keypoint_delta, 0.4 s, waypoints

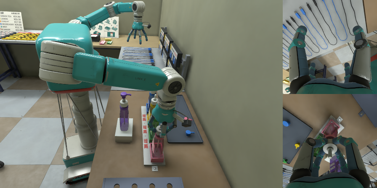R 95 434 386, 0 100 0, -100 0 6, 26, tips 0 -17 123, 18 0 122, 0 23 123, -22 0 123. L -15 309 1146, 0 100 0, 31 0 -95, 126, tips 0 73 123, 73 0 123, 0 -73 123, -73 0 123. Base. Camera 602, 3 57 82, 100 -5 0

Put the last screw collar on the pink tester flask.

R498502499473501478526501522t499514493i485503492m495476488r525503487 L500500500 B500500500
